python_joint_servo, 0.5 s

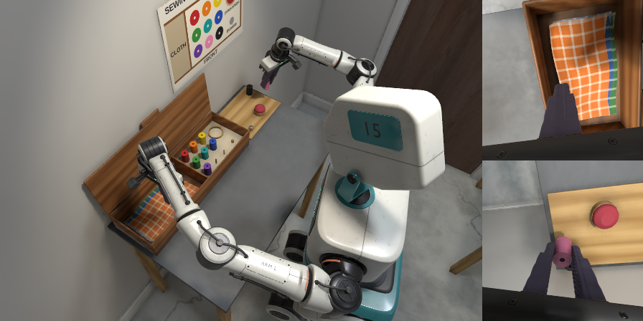R joints 116 80 -101 86 -95 92 -146, 468 -561 107, 23 -12 -97, 47 88 1, 27. L joints 104 8 -89 45 99 -102 -65, 591 95 131, 0 0 -100, 97 -24 0, 0. Torso joints 205. Base. Camera 200 529 1107, 19 -55 -81, -94 -34 1
right.servo_j([2.027, 1.394, -1.765, 1.506, -1.652, 1.608, -2.555])
right.gripper.move(0.027)
left.servo_j([1.821, 0.133, -1.561, 0.791, 1.720, -1.777, -1.134])
left.gripper.move(0.000)
torso.move(0.205)
base.move(0.000, 0.000, 0.000)

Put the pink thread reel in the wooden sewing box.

right.servo_j([2.027, 1.274, -1.699, 1.642, -1.603, 1.689, -2.362])
right.gripper.move(0.024)
